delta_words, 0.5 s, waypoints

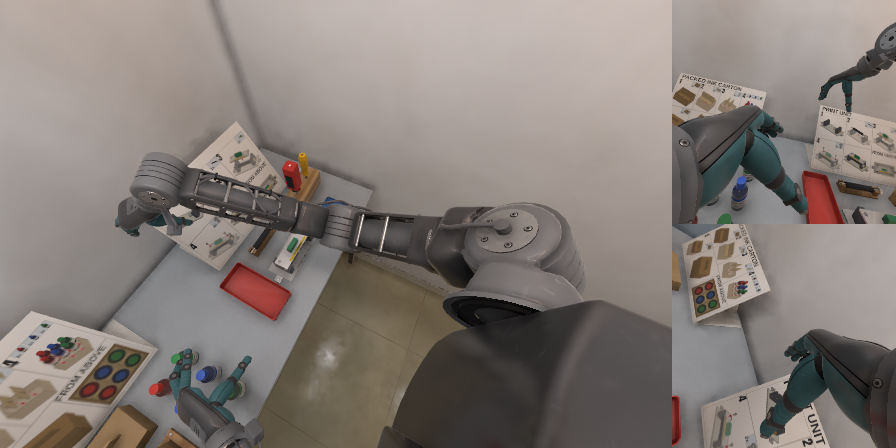R -418 517 276, -11 96 25, -97 -5 -23, 96, tips 15 -12 123, 21 106 124, 4 106 125, -13 107 122. L -244 575 -2, -9 62 78, 97 23 -8, 96, tips 15 12 123, 21 -106 124, 4 -106 125, -13 -107 122. Camera 1647, 0 88 48, 100 0 0

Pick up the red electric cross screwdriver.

R left 9 up 22 away 16 tipaway 7 cw 1 tipright 2 L right 0
